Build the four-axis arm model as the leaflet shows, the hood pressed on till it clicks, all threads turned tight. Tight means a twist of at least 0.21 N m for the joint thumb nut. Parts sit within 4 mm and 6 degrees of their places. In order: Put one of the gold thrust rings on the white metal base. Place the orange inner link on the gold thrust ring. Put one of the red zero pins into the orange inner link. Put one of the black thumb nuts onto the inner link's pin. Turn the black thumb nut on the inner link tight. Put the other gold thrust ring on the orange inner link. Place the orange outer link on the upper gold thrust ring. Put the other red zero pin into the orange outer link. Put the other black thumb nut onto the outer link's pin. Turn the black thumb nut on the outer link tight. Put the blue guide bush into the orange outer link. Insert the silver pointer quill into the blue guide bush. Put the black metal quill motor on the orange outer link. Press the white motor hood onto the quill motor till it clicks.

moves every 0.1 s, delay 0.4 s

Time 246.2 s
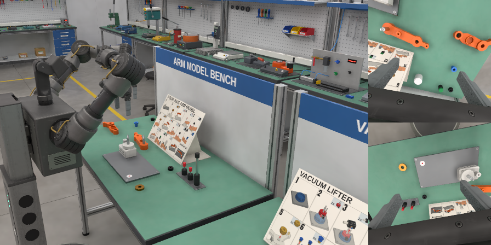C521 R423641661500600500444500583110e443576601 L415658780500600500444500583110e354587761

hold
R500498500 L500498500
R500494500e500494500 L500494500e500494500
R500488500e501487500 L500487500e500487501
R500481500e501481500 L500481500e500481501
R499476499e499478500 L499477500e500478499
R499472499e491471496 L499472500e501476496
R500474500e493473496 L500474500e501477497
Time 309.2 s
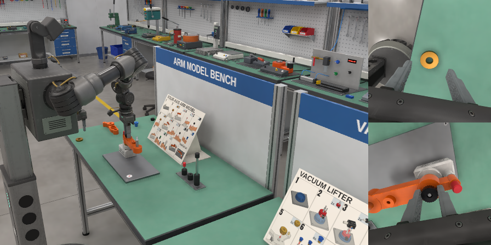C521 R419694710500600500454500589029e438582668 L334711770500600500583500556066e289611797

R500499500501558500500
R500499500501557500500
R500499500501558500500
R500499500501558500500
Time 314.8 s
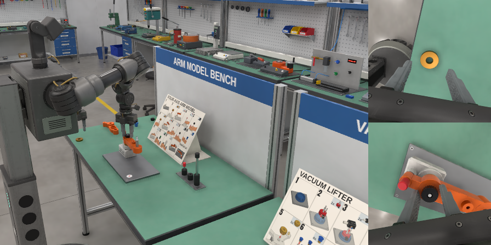C521 R419694710500600500595500470037e441586667 L334711770500600500583500556066e289611797

R500499500500444500500e501501499
R500499500499447500500
R500500500500467500500
R500500500500487500500
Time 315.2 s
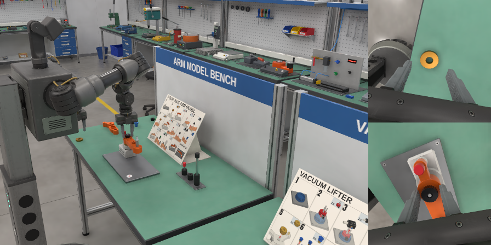C521 R419694710500600500592500539037e441587666 L334711770500600500583500556066e289611797

hold
R501500500500500500463
hold
hold
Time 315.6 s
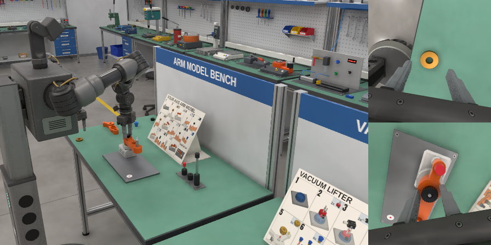C521 R419694710500600500545500589037e441586667 L334711770500600500583500556066e289611797

hold
hold
hold
R500500500500504500500
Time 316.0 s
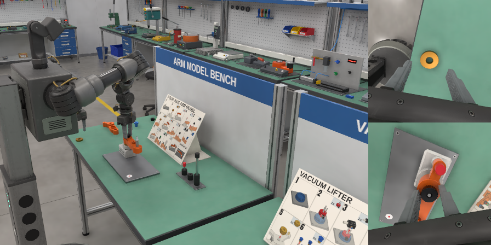C521 R419694710500600500544500590029e441586667 L334711770500600500583500556066e289611797

R500500500500523500500
R500500500500543500500
R500500500500554500500
R500499500500556500500
R500499500500557500500
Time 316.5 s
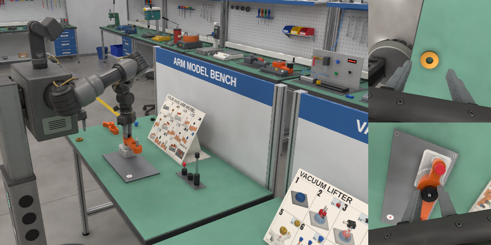C521 R419694710500600500549500587029e441586667 L334711770500600500583500556066e289611797

R500499500501557500500
R500499500501557500500
R500499500500557500500
R500499500500556500500
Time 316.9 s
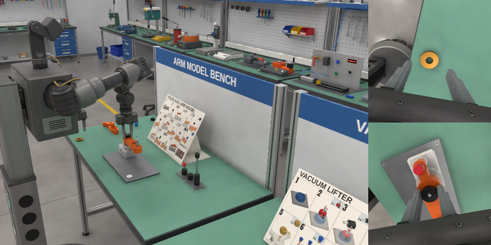C521 R419694710500600500596500529029e444591665 L334711770500600500583500556066e289611797

R500499500500557500500e503509498
R500499500500556500500e500500500
R500499500500557500500e500498500
R500499500500557500500e500497500
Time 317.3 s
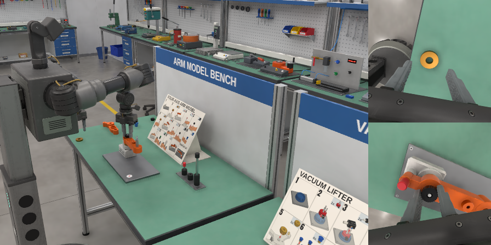C521 R419694710500600500586500450029e447598664 L334711770500600500583500556066e289611797

R500499500500556500500
R500499500500556500500e500498500
R500499500500557499500e499497501
R500499500500557499500e499495501
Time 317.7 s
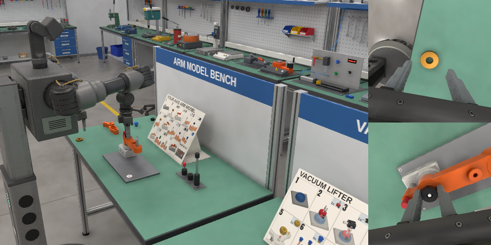C521 R419694710500600500522500403029e447600663 L333711770500600500583500556066e289611797

R500499500500556500500e500500500
R500499500500556500500e500499500
R500499500500557500500e500501500
R500499500500557500500e501503499
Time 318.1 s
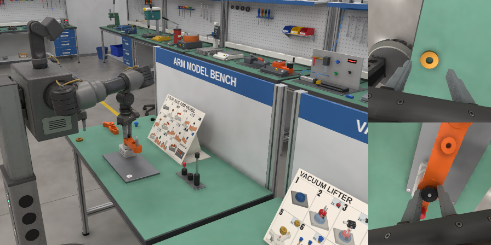C521 R419694710500600500444500417029e447600663 L334711770500600500583500556066e289611797

R500500500500554500500e500499500
R500500500500535500500
R500500499
hold
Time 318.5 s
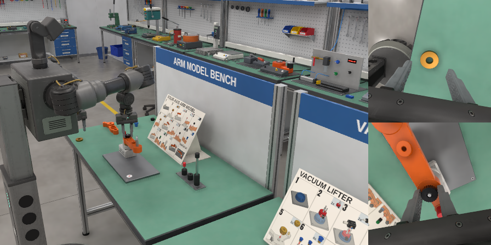C521 R419694710500600500402500482030e447600663 L334711770500600500583500556066e289611797

R500500499500501500500
hold
hold
L500507500
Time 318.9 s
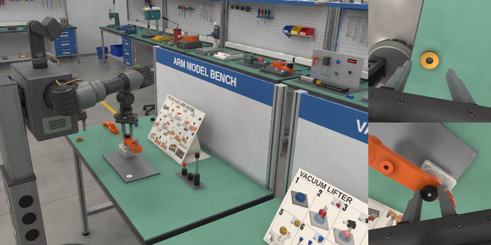C521 R419694711500600500403500523029e447600663 L334711770500600500583500556066e289611797

L500515499
L500523499
L500526499
L500523499
L500516499
L500508499
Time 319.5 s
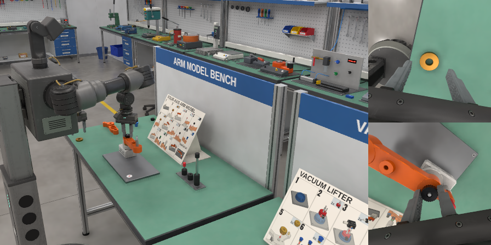C521 R419694711500600500403500523029e447600663 L334713770500600500583500556066e290613798

hold
hold
R500500499500500500515 L500500500500500500460
L501500500500500500460
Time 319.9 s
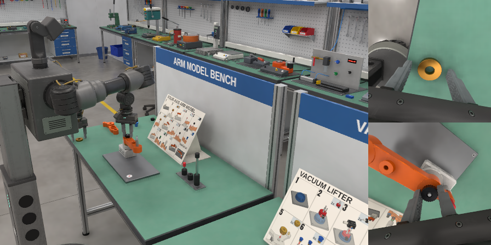C521 R419694711500600500403500523029e447600663 L334724769500600500583500556066e293618798

L500499500500500500460
L500499499500500500460
L500500500500500500460
L500500500500500500490
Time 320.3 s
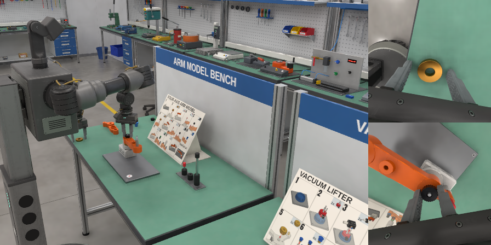C521 R419694711500600500403500523029e447600663 L334725769500600500583500556065e293618797

L500500500500500500490
L500500500500500500490
hold
hold
hold
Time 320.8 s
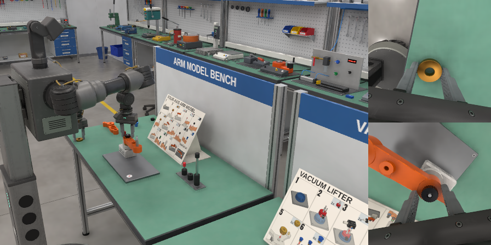C521 R419694710500600500403500524044e447600663 L334725769500600500583500556043e293618797

hold
R500491500
R500481499
R504470496e503476493
R510464491e505464487
R521468480e512464477
R532476470500499500500e521471465
R539485464
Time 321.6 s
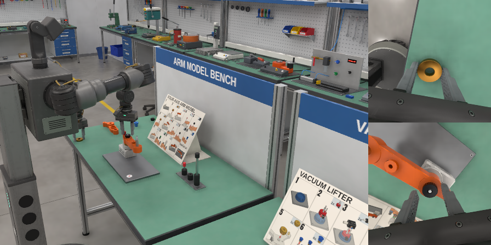C521 R419689710500600500403500523044e448597663 L334725769500600500583500556043e293618797

R541489462
R542491461
R540492462499499500500
R540491462e517491455
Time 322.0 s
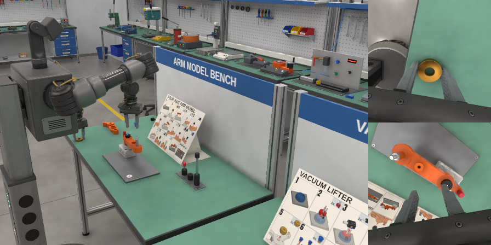C521 R429677701501600500403500523044e453584653 L334725769500600500583500556043e293618797

R541491463500499500500e514490454
R541491462e511492455
R541491461e509494456
R540491462500499500500
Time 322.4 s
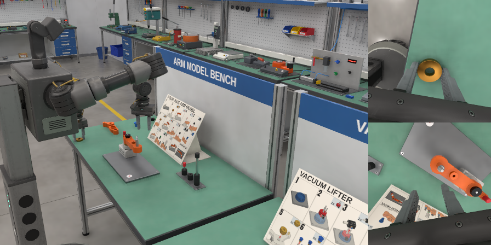C521 R446673685500600500402500522044e463580634 L334725769500600500583500556043e292618797

R540491463
R536493466
R531494472
R522495480
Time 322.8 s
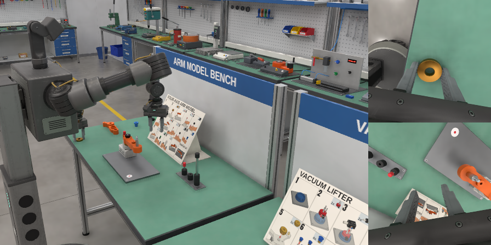C521 R463669669500600500402500521044e468577615 L334725769500600500583500556043e292618797

R515496487499499499500
R507498493
hold
R500500500
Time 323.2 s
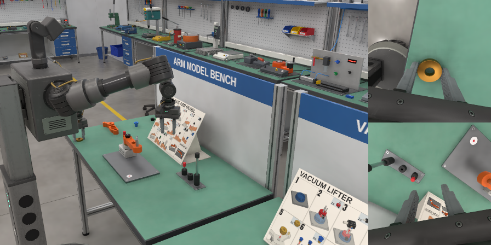C521 R478666656500600501402500520044e470577599 L334725769500600500583500556043e293618797

hold
hold
B501500496
B503500487
B506500473
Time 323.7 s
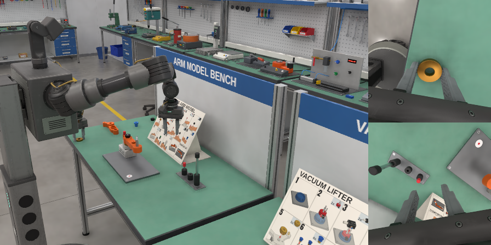C521 R480666653500600500402500519044e470576596 L334725769500600500583500556043e293618797

R501501499 L502500499 B510500458
R502501498 L503500499 B513499446
L503500499 B515499437
R501501498 B516499433
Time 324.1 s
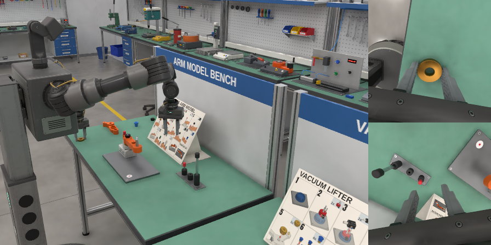C521 R481665651501600500402501521044e470576595 L336725770500600500584500555043e296618798

R499500499500501500500e499497500 B517499429
L500500500 B517499429
R500499500 B516499432
B515499437
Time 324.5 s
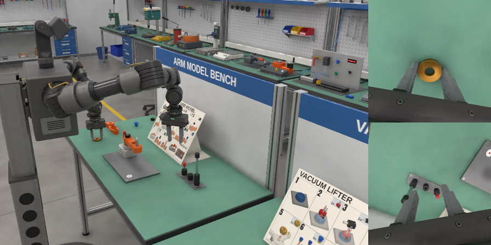C521 R486666626500600500408501538044e465576576 L365725769500600500592500539043e325618804

B513499447
B510499458
R499499501 L498500501 B507500471
R499499502 B503500485
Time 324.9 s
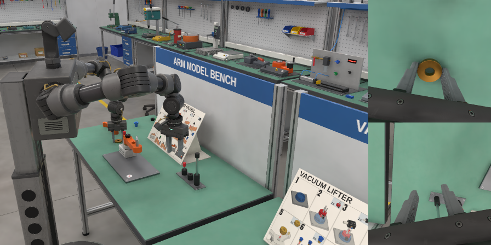C521 R485666596500600500418501558044e454576551 L398725762500600500598500518043e368618805

R499499503500499500500 L497500502
R499499502 L498500501
hold
hold
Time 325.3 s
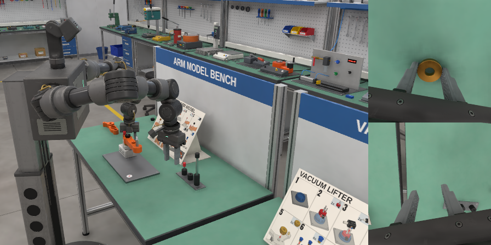C521 R483666580500600500426500567044e445576538 L415725755500600500600500507043e393618800

L500499499
L500492500
L501483499
L504473494
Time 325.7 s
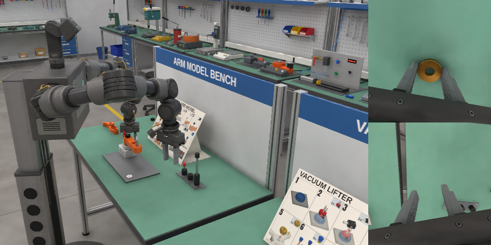C521 R482665581500600500425500566044e445576537 L415725755500600500600500507043e394618800

L508466487
L515464477
L520465469
L523466466e545478477
